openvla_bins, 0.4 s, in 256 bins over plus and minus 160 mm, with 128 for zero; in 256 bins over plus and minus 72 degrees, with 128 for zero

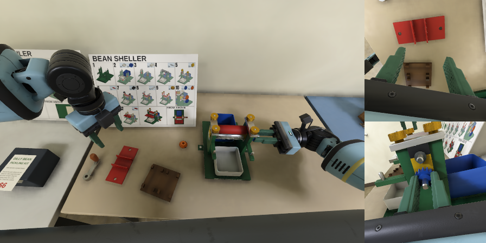R 263 52 538, -100 -4 2, 5 -76 64, 19. L -217 40 454, -1 64 77, 55 -64 54, 61. Base. Head -3 50. Camera 1347, 0 -64 -77

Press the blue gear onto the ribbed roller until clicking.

128 128 128 128 128 128 71 128 128 128 128 128 128 142 128 128 128 128 128
